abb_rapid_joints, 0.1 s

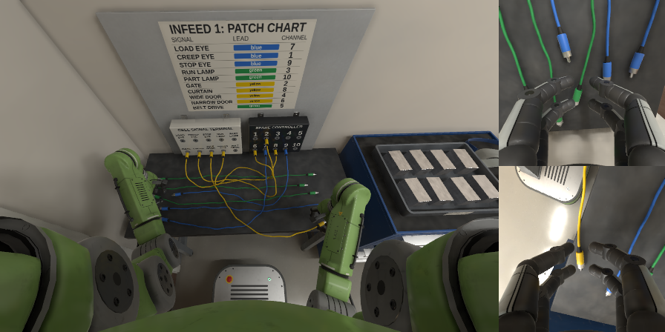R joints 20 -35 40 102 128 139 83, 318 -280 48, -2 3 -100, 92 40 0, 19, tips 19 -17 146, 18 18 147, -18 18 146, -18 -17 147. L joints 30 3 17 89 126 142 91, 430 389 47, 0 -3 -100, -100 8 0, 19, tips 19 17 147, 18 -18 147, -18 -17 147, -18 17 147. Torso joints 821. Base. Head 0 57. Camera 102 1 794, 54 0 -84, 0 -100 0
T_ROB_R: MoveAbsJ [20.4,-35.1,40.2,101.8,128.3,138.6,83.4], vmax, fine, tool0;
T_ROB_R: g_MoveTo 18.9;
T_ROB_R: Set_thumb [18.8,-17.3,146.3];
T_ROB_R: Set_index [18.4,17.6,146.6];
T_ROB_R: Set_middle [-18.4,17.6,146.5];
T_ROB_R: Set_ring [-18.4,-17.4,146.7];
T_ROB_L: MoveAbsJ [29.6,3.3,17.0,88.8,126.0,142.1,90.9], vmax, fine, tool0;
T_ROB_L: g_MoveTo 19.0;
T_ROB_L: Set_thumb [18.6,17.5,146.7];
T_ROB_L: Set_index [18.4,-17.6,146.6];
T_ROB_L: Set_middle [-18.4,-17.3,146.6];
T_ROB_L: Set_ring [-18.4,17.4,146.7];
Set_torso [820.5];
Set_base [0.0,0.0,0.0];
Set_head [0.0,57.3];

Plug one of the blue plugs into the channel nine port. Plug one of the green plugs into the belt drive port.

T_ROB_R: g_MoveTo 19.1;
T_ROB_R: Set_thumb [18.8,-18.0,146.2];
T_ROB_R: Set_index [18.4,18.4,146.0];
T_ROB_R: Set_middle [-18.4,17.5,146.5];
T_ROB_R: Set_ring [-18.4,-18.1,146.5];
T_ROB_L: g_MoveTo 19.2;
T_ROB_L: Set_thumb [18.6,18.0,147.0];
T_ROB_L: Set_index [18.4,-17.7,146.5];
T_ROB_L: Set_middle [-18.4,-17.7,146.7];
T_ROB_L: Set_ring [-18.4,17.9,147.1];
Set_base [-0.1,0.0,0.0];
